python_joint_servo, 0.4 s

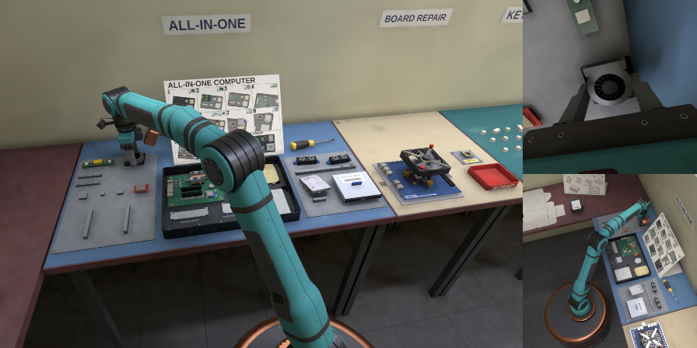R joints -42 28 73 0 78 126, 708 585 23, 0 0 -100, 99 10 0, 62. Camera -293 213 786, 75 -8 -65, -7 -100 3
arm.servo_j([-0.735, 0.495, 1.279, 0.001, 1.364, 2.200])
arm.gripper.move(0.062)

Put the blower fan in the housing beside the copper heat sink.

arm.servo_j([-0.733, 0.436, 1.272, 0.001, 1.428, 2.199])
arm.gripper.move(0.053)
